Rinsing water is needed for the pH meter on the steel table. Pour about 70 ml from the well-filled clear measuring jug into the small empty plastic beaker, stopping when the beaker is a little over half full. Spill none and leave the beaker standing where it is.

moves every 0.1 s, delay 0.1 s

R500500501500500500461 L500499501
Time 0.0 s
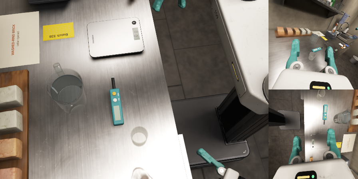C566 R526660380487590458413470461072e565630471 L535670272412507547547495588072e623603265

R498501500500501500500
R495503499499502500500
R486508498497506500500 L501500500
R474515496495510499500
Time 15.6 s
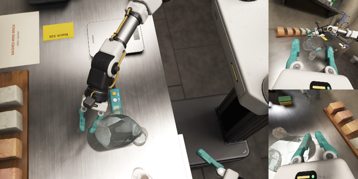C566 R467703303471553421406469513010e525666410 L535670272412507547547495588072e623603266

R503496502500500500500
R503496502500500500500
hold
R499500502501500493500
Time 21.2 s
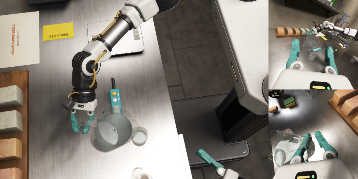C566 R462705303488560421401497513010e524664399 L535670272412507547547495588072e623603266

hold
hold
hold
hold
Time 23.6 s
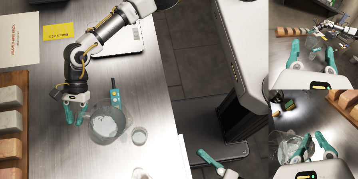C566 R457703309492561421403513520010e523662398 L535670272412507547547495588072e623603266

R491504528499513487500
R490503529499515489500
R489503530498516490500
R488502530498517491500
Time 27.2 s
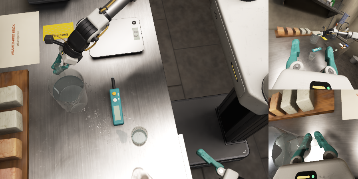C566 R431723363435566462461514591007e527666426 L535670272412507547547495588072e623603266

hold
hold
hold
R501499501500500502526
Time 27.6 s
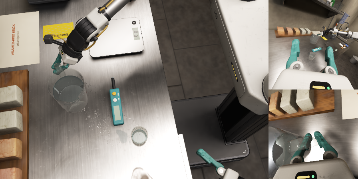C566 R431722363436567462461514591007e527666425 L535670272412507547547495588072e623603266

hold
hold
hold
hold
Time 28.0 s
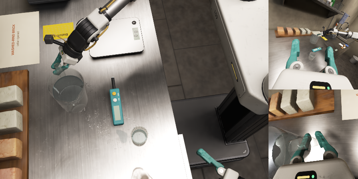C566 R431722363435566462461514591021e527666425 L535670272412507547547495588072e623603266

hold
hold
hold
hold
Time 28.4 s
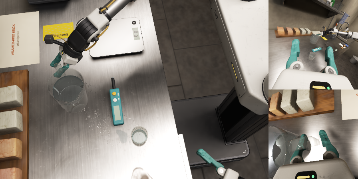C566 R431722363435566462461514591033e527666425 L535670272412507547547495588072e623603265

R501502502501499504500
R502503502504499507500
R505500503506498508500
R508494504508497508500
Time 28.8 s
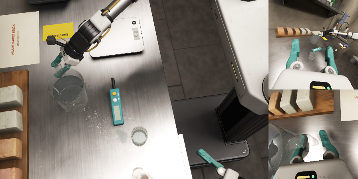C566 R432723363432564464460508591033e528667426 L535670272412507547547495588072e623603265

R514487508506497505500
R521482511503498503500
R526477513
R528473514500500500500
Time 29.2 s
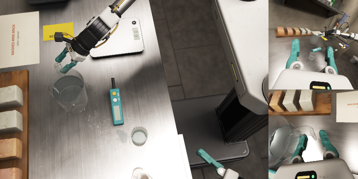C566 R438718367429561466456499590033e531668433 L535670272412507547547495588072e623603265

R529468515
R529465515
R525469512e514492523
R519476509
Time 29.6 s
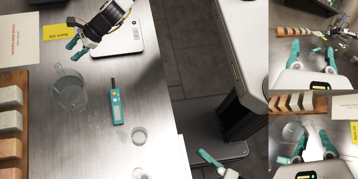C566 R449705372428561466457499590033e538666446 L535670272412507548547495588072e623603265

R511487505
hold
hold
hold
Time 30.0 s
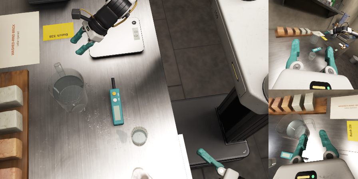C566 R453701374429561466456499590033e541664451 L535670272412507547547495588072e623603265

hold
hold
R500499500
hold
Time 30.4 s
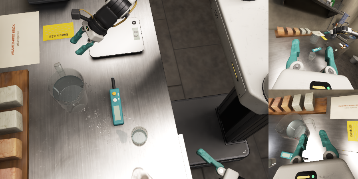C566 R453701374429561466456499590033e541664451 L535670272412507547547495588072e623603265

hold
hold
hold
hold
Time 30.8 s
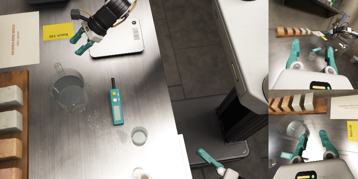C566 R452701373429561466456499590033e541664450 L535670272412507547547495588072e623603265

hold
hold
hold
hold
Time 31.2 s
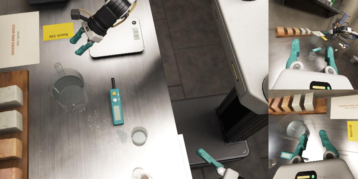C566 R452701373429561466456499590033e541664450 L535670272412507547547495588072e623603265

hold
hold
hold
hold
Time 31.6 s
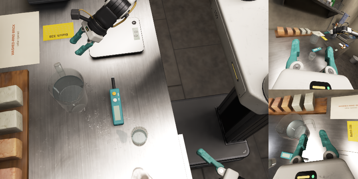C566 R452701373429561466456499590033e541664450 L535670272412507547547495588072e623603265

hold
hold
hold
